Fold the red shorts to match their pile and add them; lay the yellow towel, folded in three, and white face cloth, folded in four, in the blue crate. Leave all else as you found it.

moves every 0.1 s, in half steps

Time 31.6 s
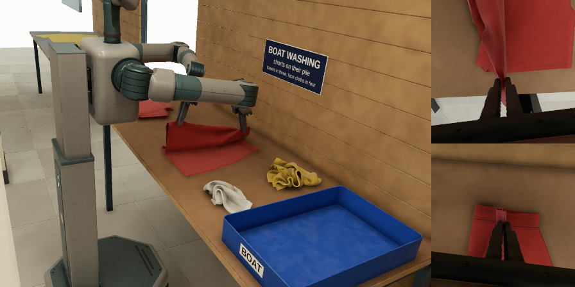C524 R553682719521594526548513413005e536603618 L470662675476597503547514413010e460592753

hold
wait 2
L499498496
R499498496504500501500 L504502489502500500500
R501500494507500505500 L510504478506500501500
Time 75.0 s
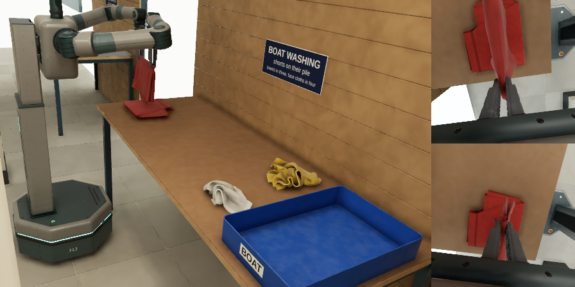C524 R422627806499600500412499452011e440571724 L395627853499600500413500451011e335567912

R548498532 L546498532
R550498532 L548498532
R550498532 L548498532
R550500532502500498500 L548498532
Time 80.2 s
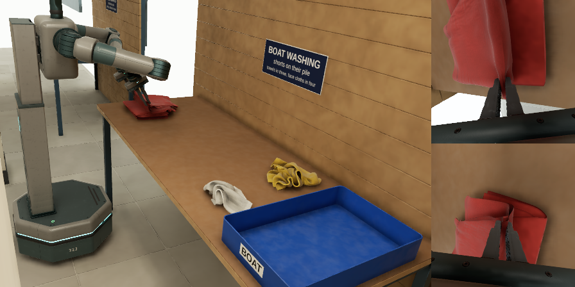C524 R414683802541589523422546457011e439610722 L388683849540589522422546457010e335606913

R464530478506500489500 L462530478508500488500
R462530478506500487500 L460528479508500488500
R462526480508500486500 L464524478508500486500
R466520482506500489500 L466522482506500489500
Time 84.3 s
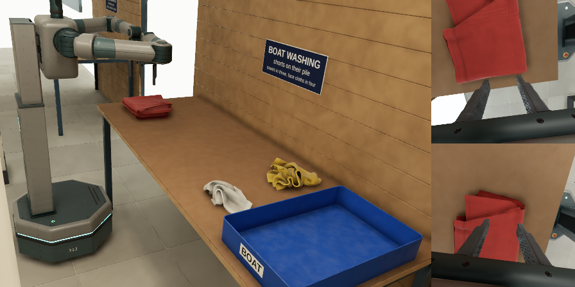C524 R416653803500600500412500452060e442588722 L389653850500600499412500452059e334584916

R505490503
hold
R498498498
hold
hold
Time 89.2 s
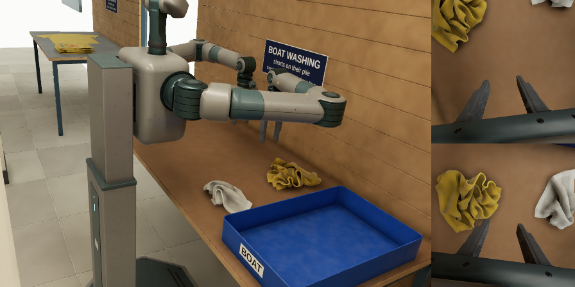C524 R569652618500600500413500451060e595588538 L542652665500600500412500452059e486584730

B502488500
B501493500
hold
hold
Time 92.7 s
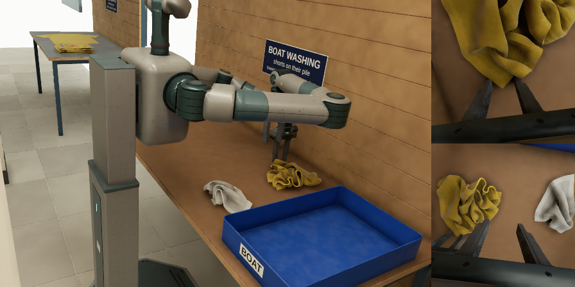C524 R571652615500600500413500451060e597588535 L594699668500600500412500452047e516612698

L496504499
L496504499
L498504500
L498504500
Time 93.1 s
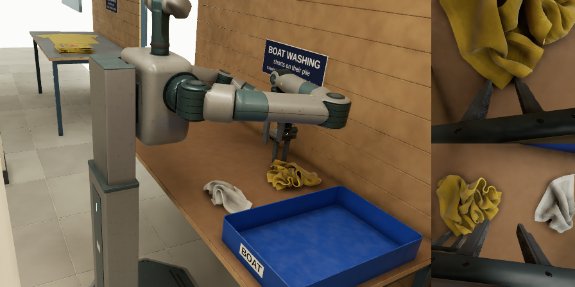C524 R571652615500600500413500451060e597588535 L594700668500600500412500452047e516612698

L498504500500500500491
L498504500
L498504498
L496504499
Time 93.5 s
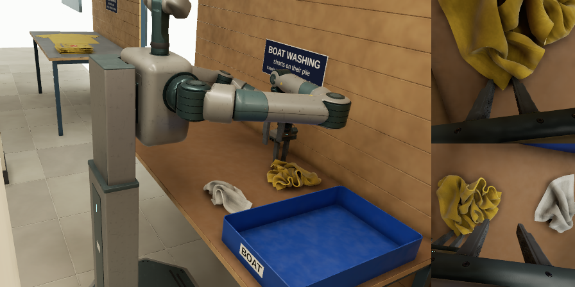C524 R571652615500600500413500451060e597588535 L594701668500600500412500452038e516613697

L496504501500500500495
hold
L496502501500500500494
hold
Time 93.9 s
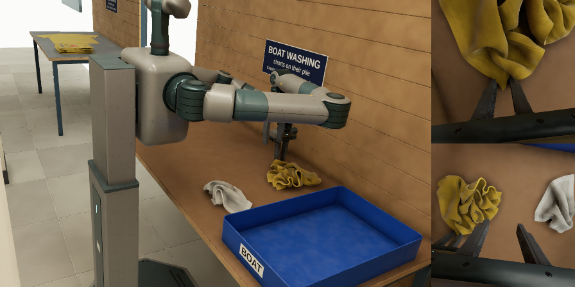C524 R571652615500600500413500451060e597588535 L594701668501600500412500452028e516613698

L496504501500500502493
hold
L496502499500500500494
hold
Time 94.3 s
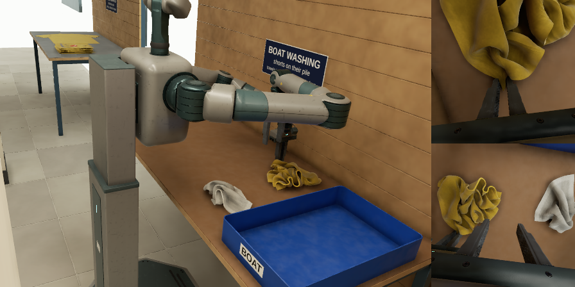C524 R571652615500600500413500451060e597588535 L594701668501600500412500452015e516613697

L496504501500500500494
hold
L496504501500500502497
hold
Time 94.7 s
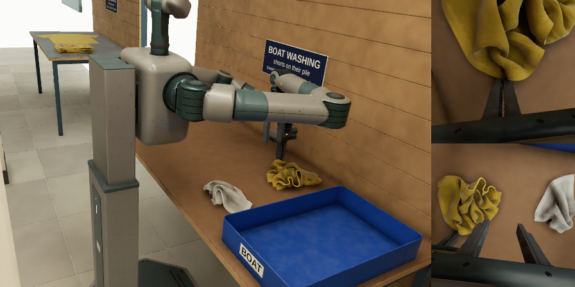C524 R571652615500600500413500451060e597588535 L594701668500600499412500452005e516613697

hold
L496502499
hold
L496504501
hold
hold
hold
hold
hold
hold
hold
hold
hold
L496502499
hold
L496504501
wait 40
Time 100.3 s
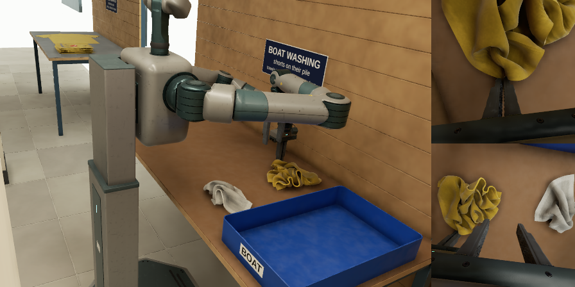C524 R571652615500600500413500451060e597588535 L594701668500600499412500452005e516613697

L494484503
L492468510502500500500
L485452521
L477444531
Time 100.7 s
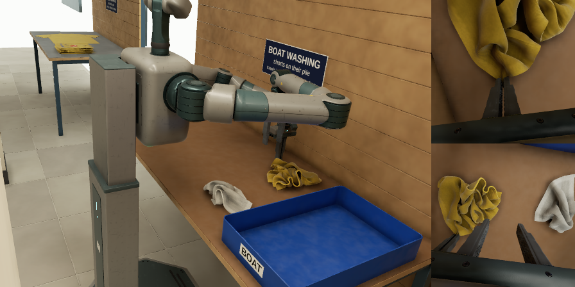C524 R571652615500600500413500451060e597588535 L593696670500600500412500452004e515611700

L467446545
L461454556
L457464567
L452472572e453478553
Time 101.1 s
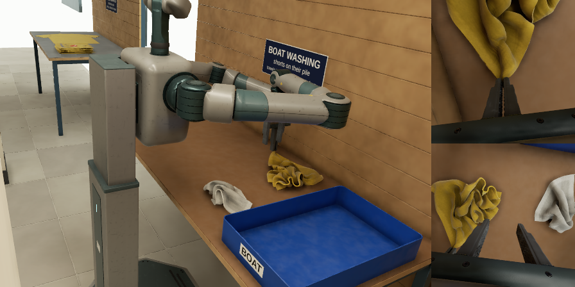C524 R571652616500600500413500451060e597588535 L586688680500600500412501452004e508606709

L450482574
L452488572
L454494569
L453496567
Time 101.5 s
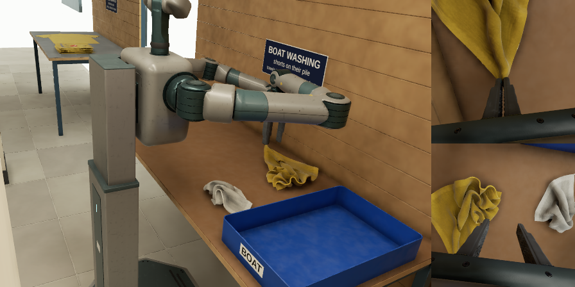C524 R571652616500600500413500451060e597588535 L578686693500600500412500452004e499603719

L454498569
L454498569
L454498569
L454498569e453490531
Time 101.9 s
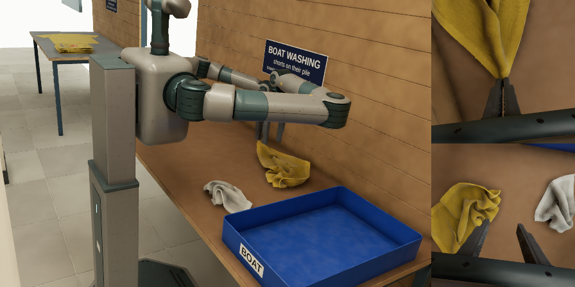C524 R571652616500600500413500451060e597588535 L570686706500600500412500452004e489603726

L452498570
L453496567
L454498563
L460498558
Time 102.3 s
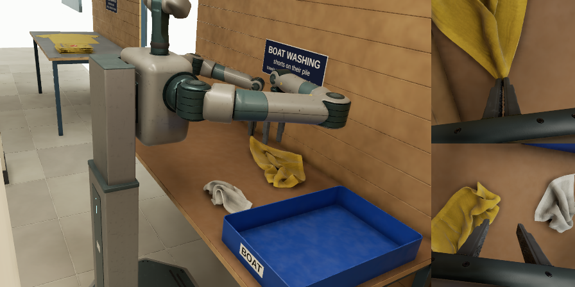C524 R571652616500600500413500451060e597588535 L562686718500600500412500452004e480602731

L466498549
L476498535
L485498519
hold
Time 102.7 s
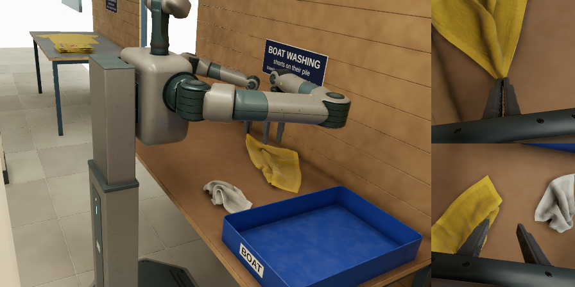C524 R571652616500600500413500451060e597588535 L558686724500600500412500452004e475602734

hold
hold
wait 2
R499498508500494498500 L492496499
R499500518502486498497 L484496499
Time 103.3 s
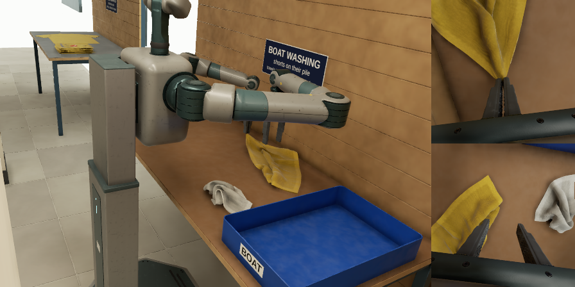C524 R571652617500600500414500449059e597587536 L558686725500600500412500452004e474602734

R502500532501476496500 L473498499
R501502540501470494500 L467498498
R502502546501466494500 L463498497
R503502548501464494500 L463498497
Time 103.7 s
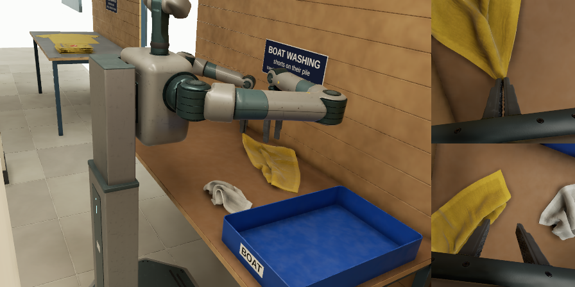C524 R572653624504600500425503434057e597587542 L552686725500600500412500452004e469601736

R503502548501464494500 L462498495
R501504549503464493497 L462498493
R502504546503464491500 L460498493
R500504547503464491500 L460498493e475494509
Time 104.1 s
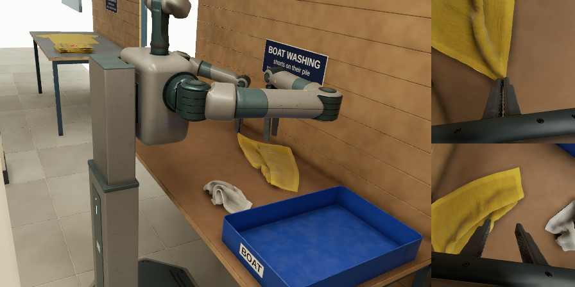C524 R572654633507600502442506419054e595588550 L545686724500600500412500452004e463601738

R502504546501464492500 L462498491
R500506547501466494500 L462498491
R500506547501466494500 L461498489
R500506547503466493497 L461498489
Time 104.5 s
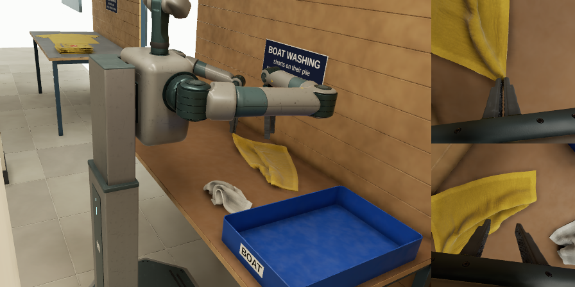C524 R573655642511599504461508408054e594588558 L538687723500600500412500452004e457600740

R500506547501464494500 L461496485
R500506545501464492500 L461496485
R500506545498464490500 L461498485
R500508545498466490500 L461498485
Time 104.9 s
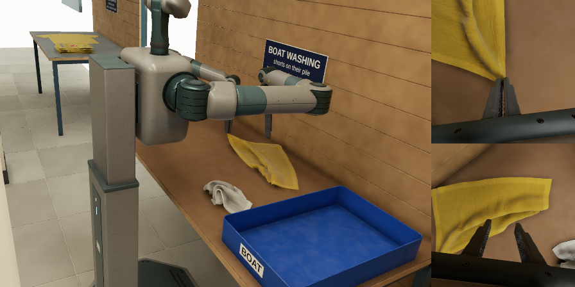C524 R573657651514599507483509402051e592588565 L531686721500600500412500452004e451600742

R500508547496466491500 L458498483
R500508547498466490497 L458498483
R500510545498466490500 L458498483
R498512545498466490500 L458498481
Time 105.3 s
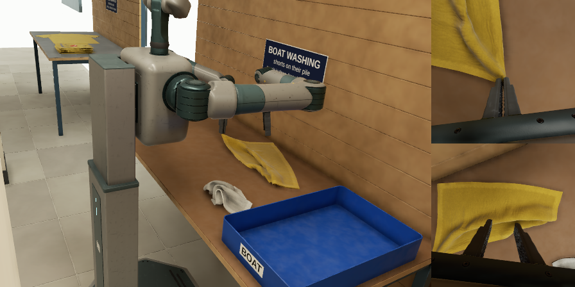C524 R573659660518598508505507400048e589587573 L524687718500600500412500452004e445600742

R498512545496466491500 L458498481
R498512545496466491500 L458498481
R498512545498466488500 L458498481e474494503
R500514545498466488500 L458500479e476492502
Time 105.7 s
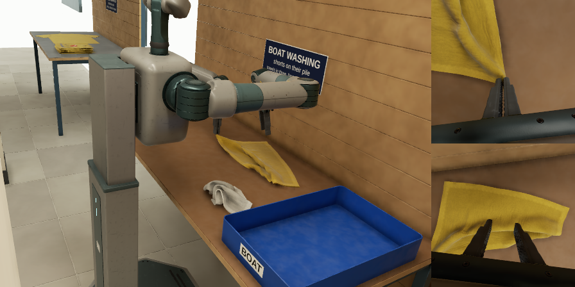C524 R573661669523597510527504404048e586588581 L517687715500600500412500452004e439600743

R498514545498464490500 L457498477
R498514545496466491497 L457498477
R497514541496468491500 L460498479
R497512537499472492500 L464500480
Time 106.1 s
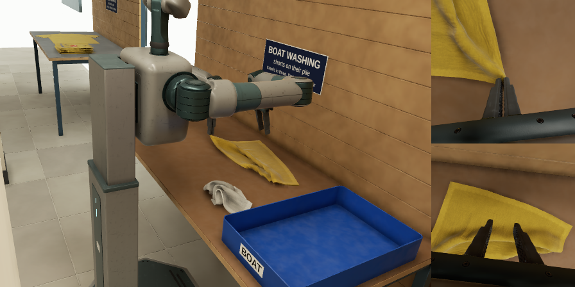C524 R573664677526596513546499411045e582588587 L509687712500600500412500452004e433599743

R497510529499476494500 L471500483
R500506520499482494500 L477498486
R500502510 L486498490
hold
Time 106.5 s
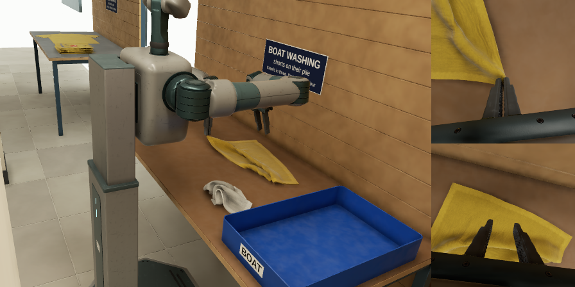C524 R573666681527595514555497416045e580589591 L506687710500600500412500452004e430599743

R498498498
R498498498
hold
hold
hold
L499496496
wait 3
L499498496
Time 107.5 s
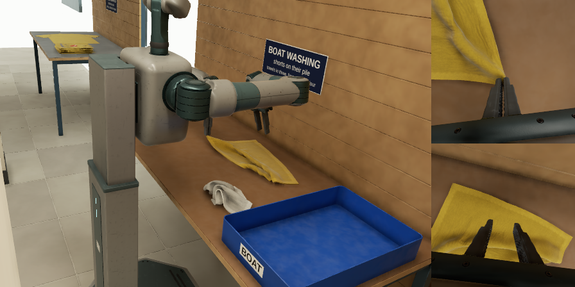C524 R572666681527595514555497416045e580589591 L505687710500600500412500452004e430599744

L501498494 B500501500
L503498491 B500503500
L504498489 B500505500
L506498487 B500506500
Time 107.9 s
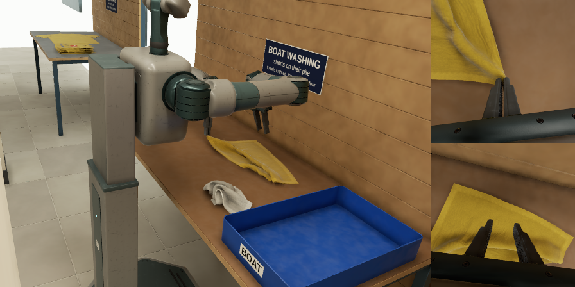C524 R572666682527595515555497416045e579589592 L505687710500600500412500452004e430599744

L507498482 B501508500
L508498476 B501510500
L511498474 B501511500
L511498472 B501512500
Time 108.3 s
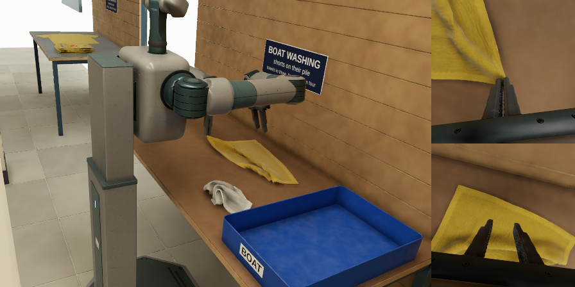C524 R570666686527595514555497416045e577589596 L506687710500600500412500452004e432600748

L513496469 B501514500
L514498467 B501515500
L516498465 B501515500
L516498463 B501515500
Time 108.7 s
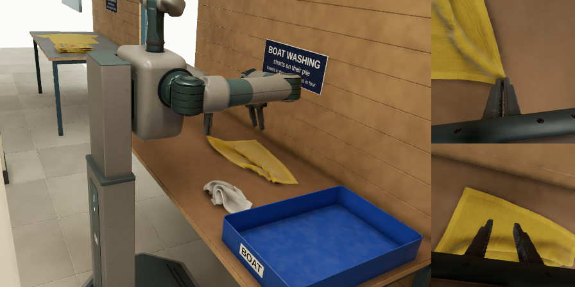C524 R567666692527595514555497416045e575589601 L505687710500600500412500452004e435601753

L518496462 B501516500
L516498463 B501516500
L516498463 B501516500
L516498463 B500516500
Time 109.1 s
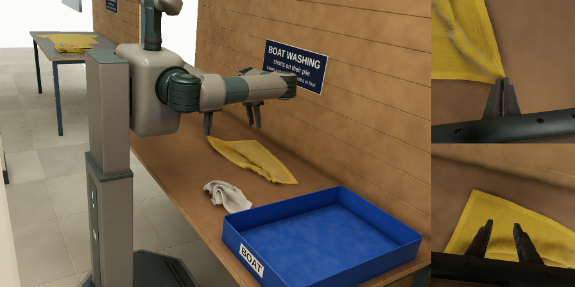C524 R564666699527595514555497416045e572589608 L505687710500600500412500452004e438603759

L516496465e539502493 B500515500
L514498467e537500493 B501514500
L513498469 B501513500
L513498471 B501511500
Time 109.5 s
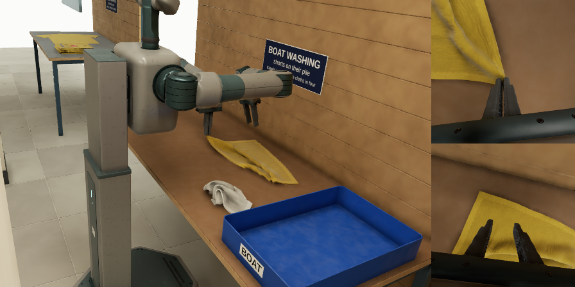C524 R562666704527595514555497416045e569589613 L505687710500600500412500452004e441603763

L510498474 B501510500
L508496476 B501509500
L507498481 B500507500
L504498487 B500505500
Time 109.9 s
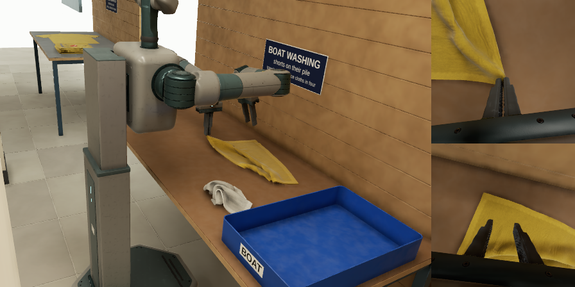C524 R560666707527595514555497416045e567589617 L505687710500600500412500452004e444604766

L502498489 B500503500
hold
L501498496
hold
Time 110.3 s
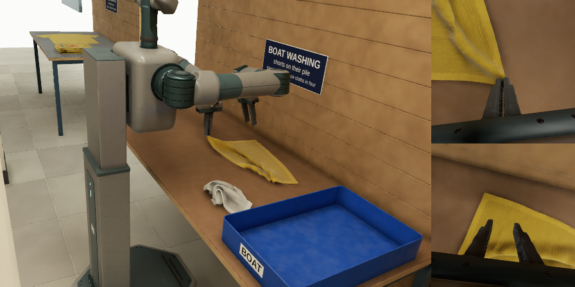C524 R560666708527595515555497416045e567589617 L506687709500600500412500452004e444604766

hold
hold
R498500502500494500500
R501504506502490500500
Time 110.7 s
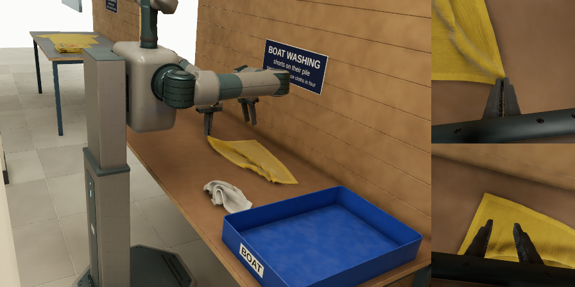C524 R560666708527595515556497417045e567589617 L506687709500600500412500452004e444604766

R502510512504482499500
R505516517504478499500
R506522521504474499500
R509526525504474499500
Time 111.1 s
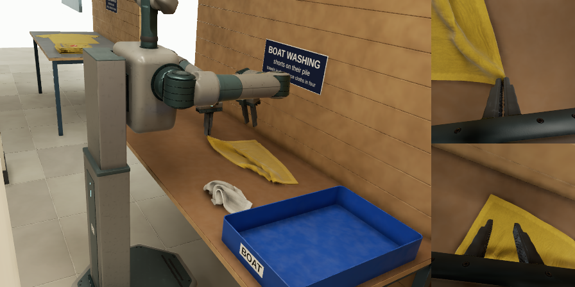C524 R561669712525595520567498426045e567591617 L506687709500600500412500452004e444604766

R509530527504474499500
R509532529504474499500
R510534531504472499500
R512536532504472499500
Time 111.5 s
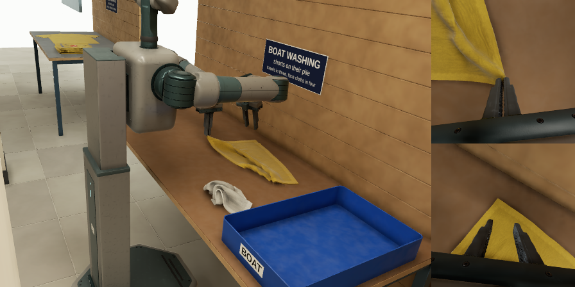C524 R563676718521594526579500438045e566595618 L506687709500600500412500452004e444604766

R512540534504472499500
R515544538502474500500
R517546538502476500500
R517546536502478500500
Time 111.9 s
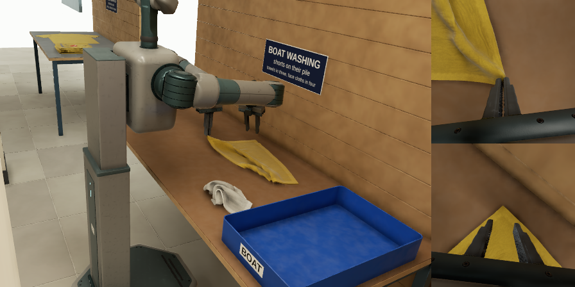C524 R566684725516594530588500452045e563601621 L506687709500600500412500452004e444604766

R513538528502482500500
R512528520500486500500
R506514511
hold
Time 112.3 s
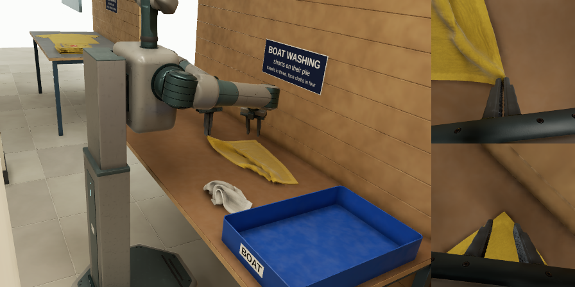C524 R568689729514594531591500459045e560606624 L506687709500600500412500452004e444604766

hold
hold
R502504500
R503512504
R505524507
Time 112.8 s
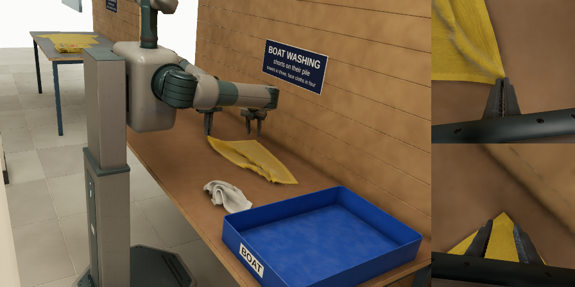C524 R568691729514594531591500459045e559607625 L506687709500600500412500452004e444604766

R506530511502500498500
R506532511
R506528509
R505520507
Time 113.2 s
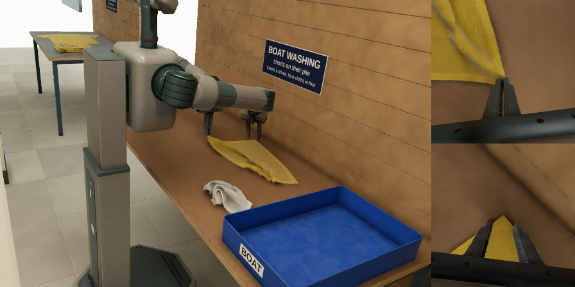C524 R570696731514594531591500459045e556611628 L506687709500600500412500452004e444604766

R503514506
R502508502
hold
hold
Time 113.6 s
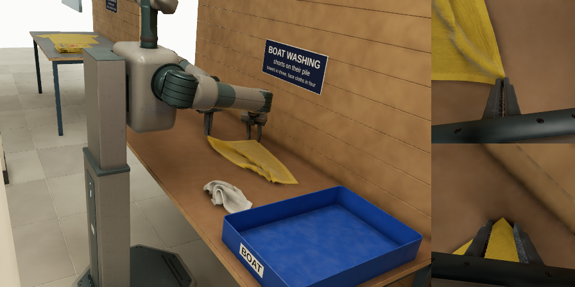C524 R570699733515594531591500459045e554612629 L506687709500600500412500452004e445604766

hold
hold
hold
R499496496
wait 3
R500500498
R500502498
R500502498
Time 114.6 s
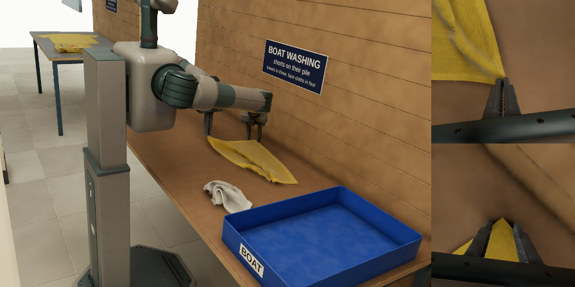C524 R570699733515594531591500459045e554613629 L506687709500600500412500452004e445604766

R500502498
R500502498
R500504500
hold
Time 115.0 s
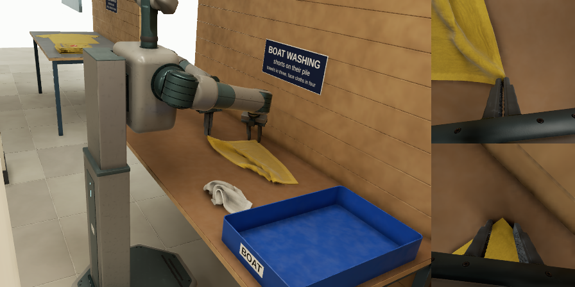C524 R571700733515594531591500459045e553613629 L506687709500600500412500452004e444604766

R498502500500500500494
R498504498
hold
R499502496
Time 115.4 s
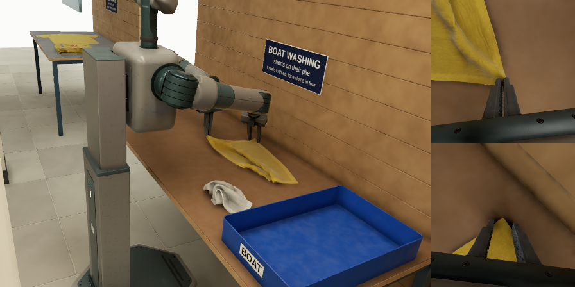C524 R571700733515594531591500459039e553613630 L506687709500600500412500452004e445604766

R499502496500500500494
hold
hold
R500504498
R500502498500500500494
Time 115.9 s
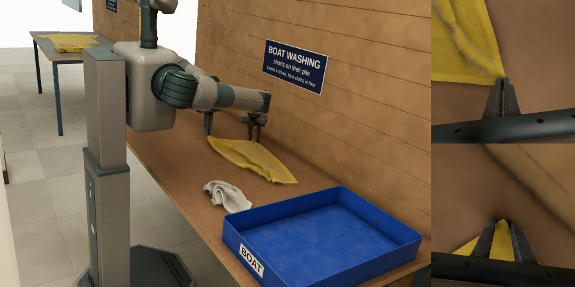C524 R571700733514594531591500459033e553613630 L506687709500600500412500452004e444604766

hold
hold
R499504496
R499504496502500500494
R499502496
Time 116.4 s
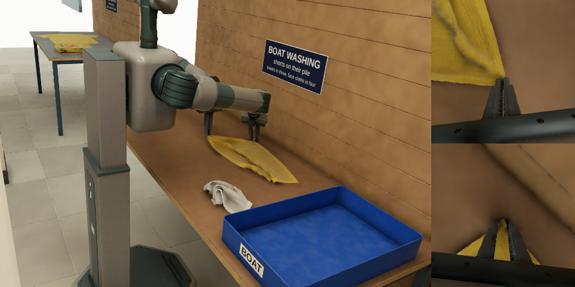C524 R570700733514594532591500459021e553614630 L506687709500600500412500452004e445604766

hold
R499504496
R499504496500500500494
hold
